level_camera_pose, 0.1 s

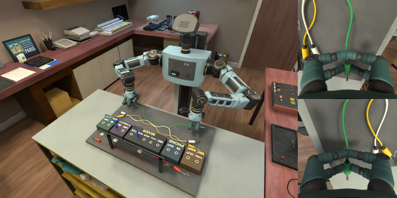R -149 732 889, 0 100 -3, -60 -3 -80, 0, tips 19 -4 107, 19 6 107, -19 11 107, -19 -12 107. L 227 731 665, -3 100 -2, 28 3 96, 0, tips 19 4 107, 19 -6 107, -19 -12 107, -19 12 107. Base. Camera 777, -3 61 79, 100 4 0
R463683472500600497440497420000t500500500i500500500m500500500r500500500 L557683416497600498528503596000t500500500i500500500m500500500r500500500 B500500500

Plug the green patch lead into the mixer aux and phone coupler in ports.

R466675467500599483426489434000t500512490i500482483m500481483r500519484 L555674414484598491510511599000t500488489i500518483m500519483r500481483
